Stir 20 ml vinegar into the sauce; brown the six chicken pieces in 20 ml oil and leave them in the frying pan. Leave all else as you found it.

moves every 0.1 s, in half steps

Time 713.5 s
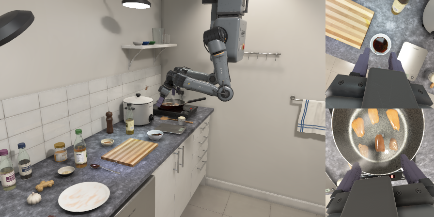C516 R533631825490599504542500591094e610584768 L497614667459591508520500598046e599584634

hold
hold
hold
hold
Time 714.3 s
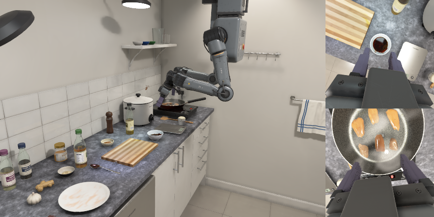C516 R533631825490599504542500591094e610584768 L497614667459591508520500598046e599584634

hold
hold
hold
hold
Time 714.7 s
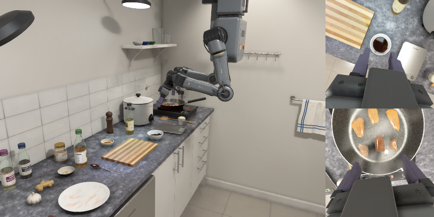C516 R533631825490599504542500591094e610584768 L497614667459591508520500598046e599584634

hold
hold
hold
hold
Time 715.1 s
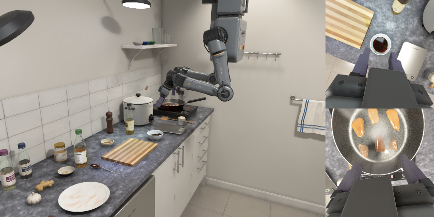C516 R533631825490599504542500591094e610584768 L497614667459591508520500598046e599584634

hold
hold
hold
hold
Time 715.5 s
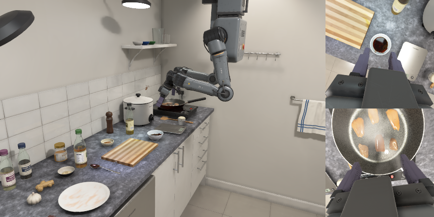C516 R533631825490599504542500591094e610584768 L497614667459591508520500598046e599584634

hold
hold
hold
hold
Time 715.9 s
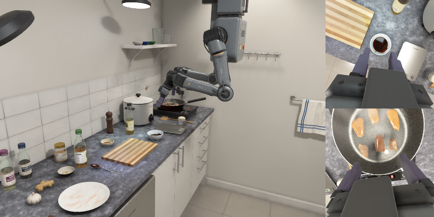C516 R533631825490599504542500591094e610584768 L497614667459591508520500598046e599584634

hold
hold
hold
hold
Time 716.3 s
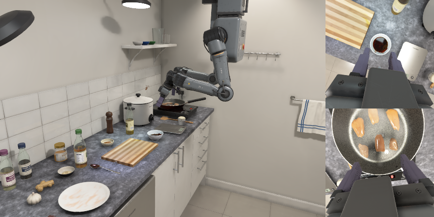C516 R533631825490599504542500591094e610584768 L497614667459591508520500598046e599584634

hold
hold
hold
hold
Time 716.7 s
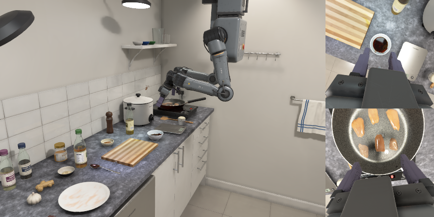C516 R533631825490599504542500591094e610584768 L497614667459591508520500598046e599584634

hold
hold
hold
hold
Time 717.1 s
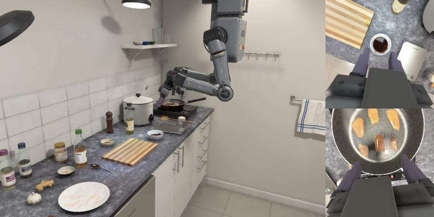C516 R533631825490599504542500591094e610584768 L497614667459591508520500598046e599584634

hold
hold
hold
hold
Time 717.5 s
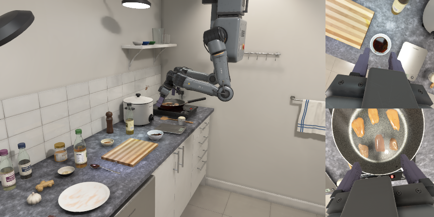C516 R533631825490599504542500591094e610584768 L497614667459591508520500598046e599584634

hold
hold
hold
hold
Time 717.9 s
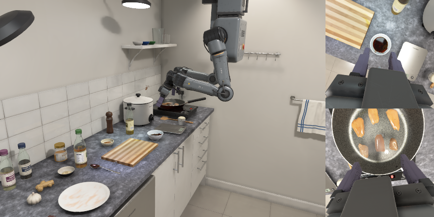C516 R533631825490599504542500591094e610584768 L497614667459591508520500598046e599584634

hold
hold
hold
hold
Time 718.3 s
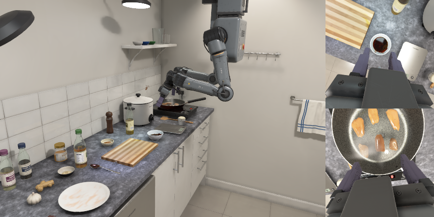C516 R533631825490599504542500591094e610584768 L497614667459591508520500598046e599584634

hold
hold
hold
hold
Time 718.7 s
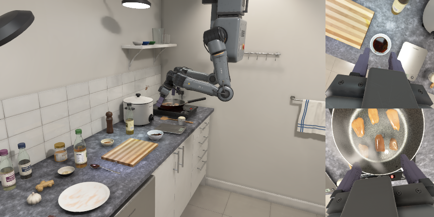C516 R533631825490599504542500591094e610584768 L497614667459591508520500598046e599584634

hold
hold
hold
hold
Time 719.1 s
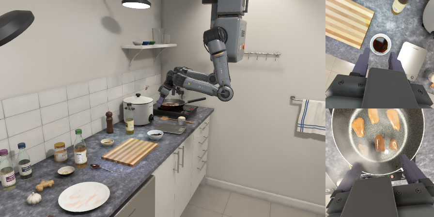C516 R533631825490599504542500591094e610584768 L497614667459591508520500598046e599584634

hold
hold
hold
hold
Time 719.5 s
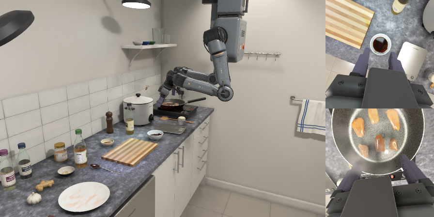C516 R533631825490599504542500591094e610584768 L497614667459591508520500598046e599584634

hold
hold
hold
hold
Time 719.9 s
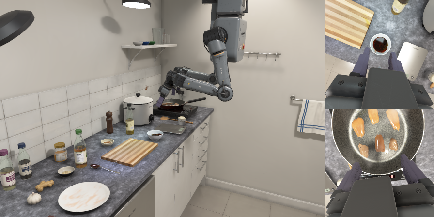C516 R533631825490599504542500591094e610584768 L497614667459591508520500598046e599584634

hold
hold
hold
hold
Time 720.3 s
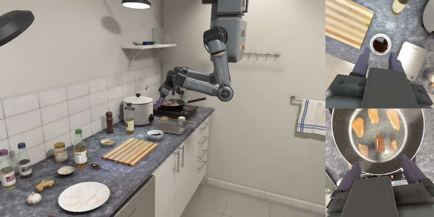C516 R533631825490599504542500591094e610584768 L497614667459591508520500598046e599584634

hold
hold
hold
hold
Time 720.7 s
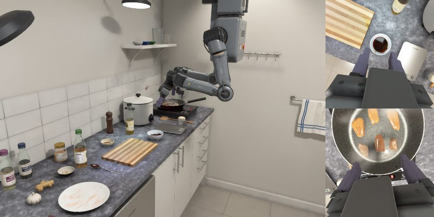C516 R533631825490599504542500591094e610584768 L497614667459591508520500598046e599584634

hold
hold
hold
R507510511516498504460
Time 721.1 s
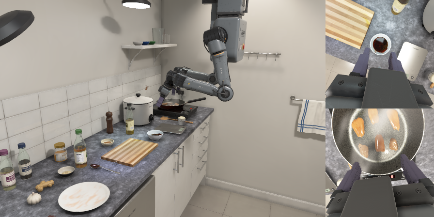C516 R533631825490599504542500591094e610584768 L497614667459591508520500598046e599584634

R514522524533498511460
R522540533540496523460
R521552540541494537500
R518562538521496549460e560510447
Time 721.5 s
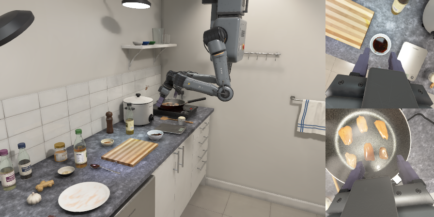C516 R537639832473591530542482589070e629586768 L497614667459591508520500598046e599584634

R514568528496496553469e508506433
R504564514489496540500
R497558505493498521500
R493550505497500510500
